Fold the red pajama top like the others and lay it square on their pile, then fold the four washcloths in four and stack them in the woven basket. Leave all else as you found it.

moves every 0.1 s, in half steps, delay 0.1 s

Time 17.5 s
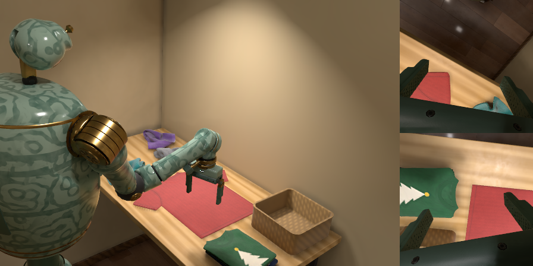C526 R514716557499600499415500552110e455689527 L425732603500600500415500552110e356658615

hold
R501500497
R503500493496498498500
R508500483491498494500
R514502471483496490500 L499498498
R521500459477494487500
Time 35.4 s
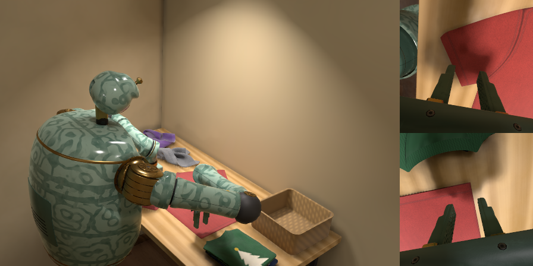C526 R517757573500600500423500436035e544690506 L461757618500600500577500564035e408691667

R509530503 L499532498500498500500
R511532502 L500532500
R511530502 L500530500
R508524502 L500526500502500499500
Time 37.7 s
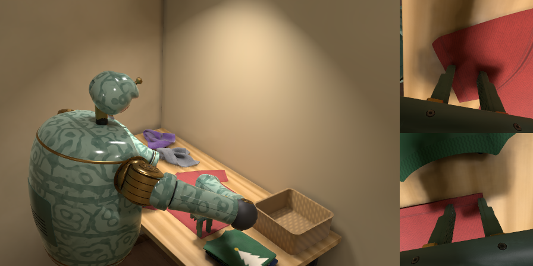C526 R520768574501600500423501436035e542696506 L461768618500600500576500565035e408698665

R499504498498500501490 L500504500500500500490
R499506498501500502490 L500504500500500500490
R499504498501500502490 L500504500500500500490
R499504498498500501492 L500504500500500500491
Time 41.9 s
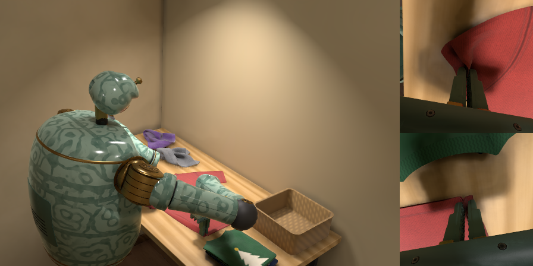C526 R520768574500600500423500436007e542697506 L461768618499600500576500565004e408698664

hold
hold
R499506498
L500506500
R499504498
hold
L498504501
hold
hold
R500506500
hold
R499504498 L500506500
L500506500500500500500
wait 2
R500506500 L498504501
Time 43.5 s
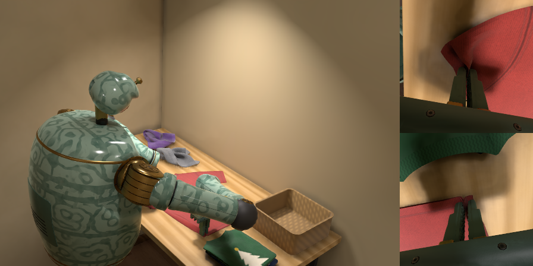C526 R520768574500600500423500436007e542697506 L461768618500600500576500565004e408698664

hold
hold
R499504498
L500506500
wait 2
R497500495 L496500498
R493494493 L492496496
R488490489498500501495 L487490492
R485486486 L484486487
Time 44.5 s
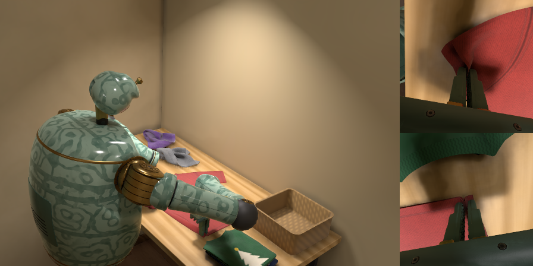C526 R519767573500600500423500436007e542696506 L460768617500600500576500565004e408698665

R482488484 L482488484
R480494482 L480494485
R479496483 L479496483
R478498481 L478498481
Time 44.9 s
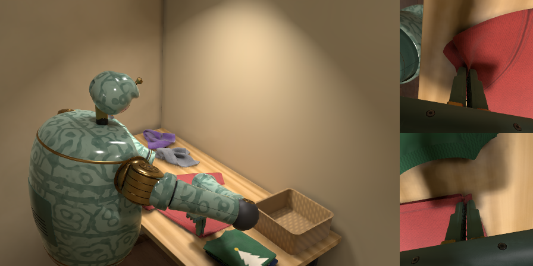C526 R516765570500600500423500436004e543695504 L456765614500600500576500565004e407697665

R479498480 L478498481
R478498479 L479498480
R476498480 L479498480
R478498481 L478498481
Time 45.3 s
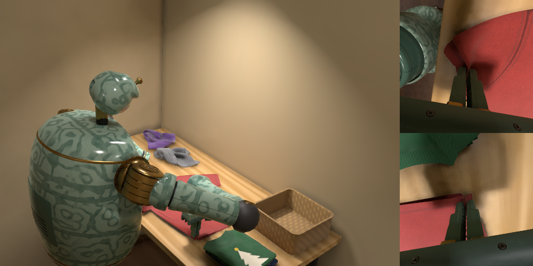C526 R511765566500600500423500436004e543695502 L451765610500600500576500565004e406698665

R483498485 L483500485
R488500489 L488500489
R493500493 L493500493
hold
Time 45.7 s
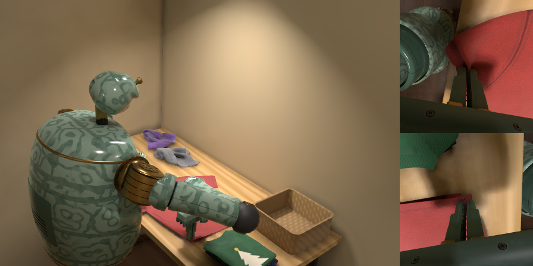C526 R507765562500600500424500436004e543695501 L448765607500600500576500565004e406698665

hold
hold
hold
hold
R501496502498500501500 L500492500
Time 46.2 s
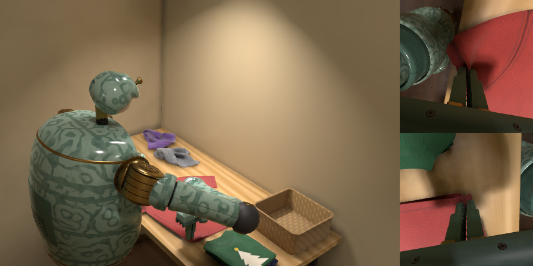C526 R507765562500600500423500436004e543696501 L447765607499600500576500565004e406699665

R501494502 L501484502498500501500
R501492502497500502500 L505480504497500502500
R499492503496500505500 L506476505495500503500
R499490503496500505500 L507472507496500505500
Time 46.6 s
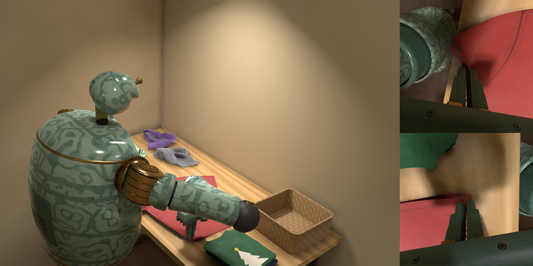C526 R507763563498600498423497436004e543695501 L448762607498600499576502565004e406697665

R502488503496500505500 L510470508495500506500
R505486504495500506500 L514466510495500506500
R505486504493500507500 L517464515495500506500
R506486505493498507500 L522464519493500507500
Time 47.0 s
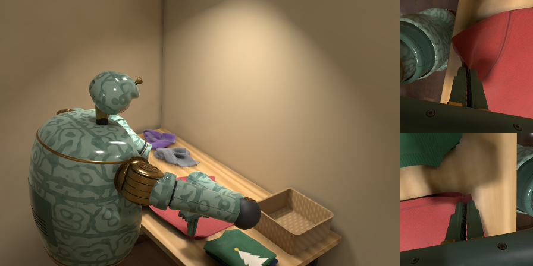C526 R508761563494600494424491436004e544693503 L451754610494600495576508564004e408691667

R509486506493500507500 L525466522494500509500
R510488508493500507500 L529468524494500509500
R511488509493500507500 L530472526493500507500
R511490509493500507500 L532478529493500507500
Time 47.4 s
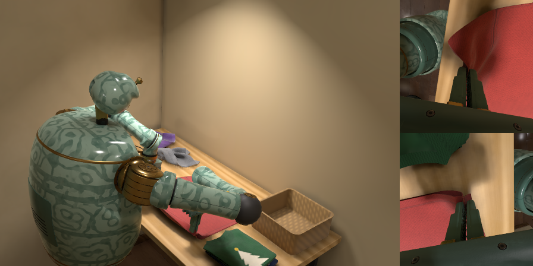C526 R510758565488599489425483436004e544690505 L457747615488599489575516564004e410685668

R510492510494500509500 L535482530493500507500
R511496509494500509500 L535488530493500507500
R514498510495500506500 L536494531496500508500
R512500511495500506500 L536500531496500508500
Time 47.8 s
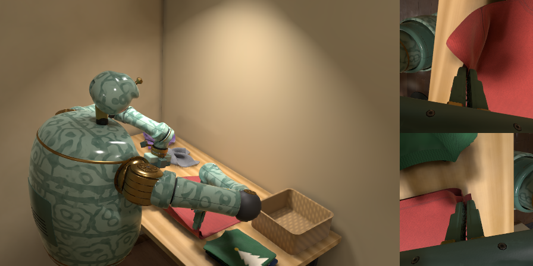C526 R513757567481597484426475437004e544689508 L465744621482597484574524563004e413682668

R510500510493500507500 L536504531493500507500
R511502509493500507500 L533510531493500507500
R511506509493500507500 L532514529495500506500
R511508509493500507500 L534520528495500506500
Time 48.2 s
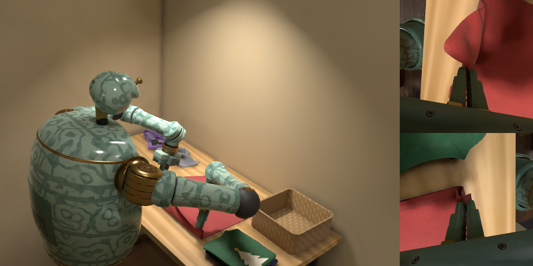C526 R515757570476595479428468439004e544689511 L473745628476595479572532561004e418682666

R511510509493500507500 L531524527496500508500
R508512509494500509500 L529528524494500509500
R507512507496500508500 L525532522493500507500
R506514505495500506500 L522534519495500506500
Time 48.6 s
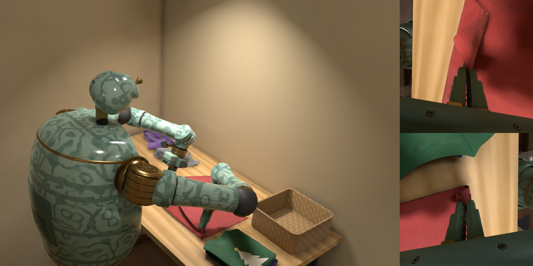C526 R518760572470592474430460440004e543691515 L480751634470592474570540559004e426685662

R506514505495500506500 L518534516496500505500
R505512504495500506500 L513534513496500505500
R504512502495500506500 L511532509496500505500
R503510501495500503500 L507528507498500504500
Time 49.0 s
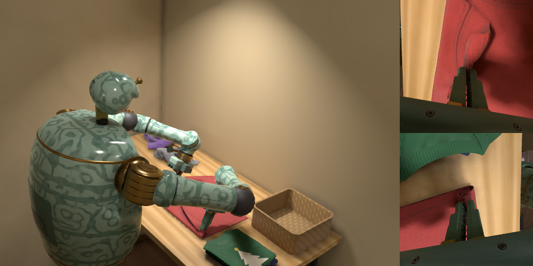C526 R519763573465589470432454442004e541693519 L484759637465589470568546557004e432690657

R501508502497500502500 L505522504498500504500
R501508502498500504500 L504518502498500504500
R500506500498500504500 L502514503
R500502500 L501508502498500501500
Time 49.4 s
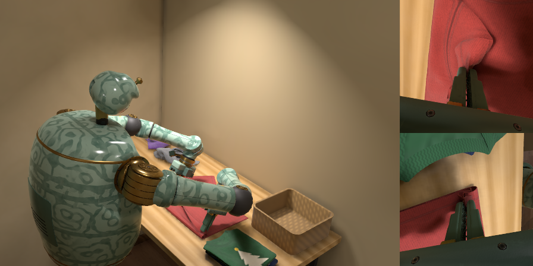C526 R520765573462587468434451444004e540695521 L485764639462587468566549556004e436694653

hold
hold
hold
R499500498500500500526 L499500498502500499526
hold
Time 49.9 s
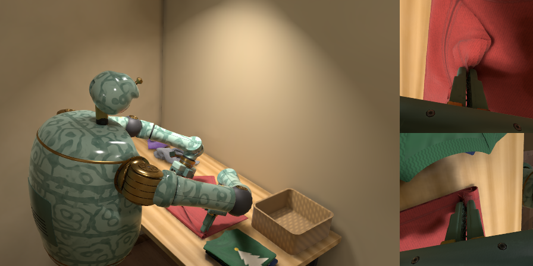C526 R520765573462587468434450444004e540695522 L485764639462587467566550556004e437695652

L500498500500500500500
hold
L500500500
hold
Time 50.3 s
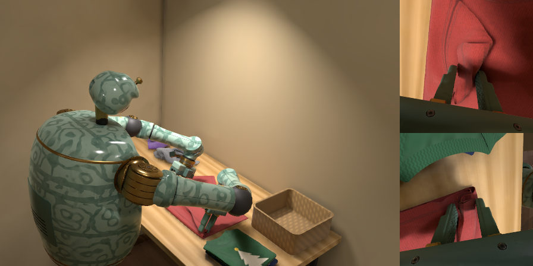C526 R519765573462587468434450444029e540695522 L485764639462587468566550556030e437695652

R505500504 L505498504
R514498510 L515496511
R524492520 L526490521
R532486526500502500500 L536484531501502502500
